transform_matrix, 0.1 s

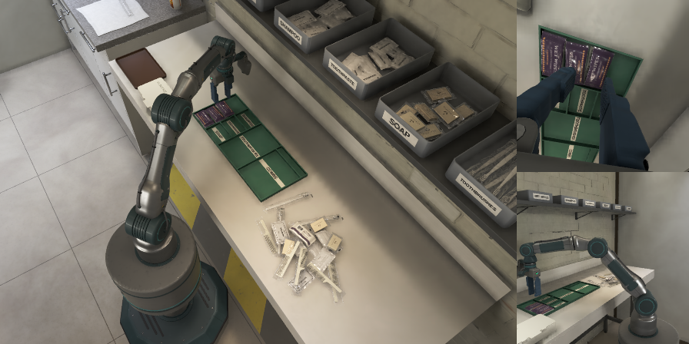R 565 356 93, 0 1 -100, 100 1 0, 44. Base. Camera -61 -843 1422, 32 49 -81, 84 -55 0
matrix: -0.006 1.000 0.004 0.565 1.000 0.006 0.009 0.356 0.009 0.004 -1.000 0.093; gripper: 0.044
base: 0.000 0.000 0.000

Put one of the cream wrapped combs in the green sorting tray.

matrix: -0.006 1.000 -0.001 0.554 1.000 0.006 0.007 0.356 0.007 -0.001 -1.000 0.107
